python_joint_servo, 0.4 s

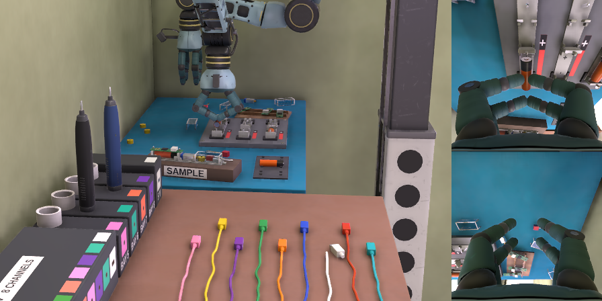R joints 8 2 3 94 1 -103 87, 441 -267 97, 0 -1 -100, 0 -100 1, 31, tips 18 -24 131, 19 24 131, -19 24 131, -19 -23 131. L joints 75 3 -128 87 -106 60 -86, 338 20 45, 0 14 -99, -100 1 0, 4, tips 19 9 109, 19 -11 109, -19 -6 108, -19 7 108. Torso joints 905. Base. Camera 160 1763 526, 9 -95 -30, -100 -9 0
right.servo_j([0.145, 0.033, 0.060, 1.645, 0.016, -1.790, 1.512])
right.gripper.move(0.031)
right.move_thumb(0.018, -0.024, 0.131)
right.move_index(0.019, 0.024, 0.131)
right.move_middle(-0.019, 0.024, 0.131)
right.move_ring(-0.019, -0.023, 0.131)
left.servo_j([1.305, 0.045, -2.230, 1.511, -1.847, 1.048, -1.496])
left.gripper.move(0.004)
left.move_thumb(0.019, 0.009, 0.109)
left.move_index(0.019, -0.011, 0.109)
left.move_middle(-0.019, -0.006, 0.108)
left.move_ring(-0.019, 0.007, 0.108)
torso.move(0.905)
base.move(0.000, 0.000, 0.000)

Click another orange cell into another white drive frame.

right.move_middle(-0.019, 0.023, 0.131)
left.servo_j([1.296, 0.044, -2.235, 1.502, -1.853, 1.041, -1.496])
left.gripper.move(0.000)
left.move_thumb(0.019, 0.006, 0.107)
left.move_index(0.019, -0.006, 0.106)
left.move_middle(-0.019, -0.003, 0.106)
left.move_ring(-0.019, 0.005, 0.106)
